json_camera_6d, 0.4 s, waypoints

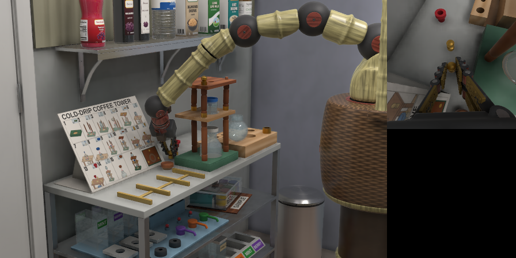R -91 86 2266, 16 60 79, 97 5 -23, 20. Base. Camera 657, 0 -97 -24
{"arm": {"position": [-0.091, 0.086, 2.266], "rotation": [0.183, -0.800, 0.572, 0.971, 0.055, -0.234], "gripper": 0.020}, "base": [0.000, 0.000, 0.000]}

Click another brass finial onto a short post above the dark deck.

{"arm": {"position": [-0.100, -0.017, 2.150], "rotation": [0.214, -0.809, 0.547, 0.958, 0.066, -0.278], "gripper": 0.010}, "base": [0.000, 0.000, 0.000]}
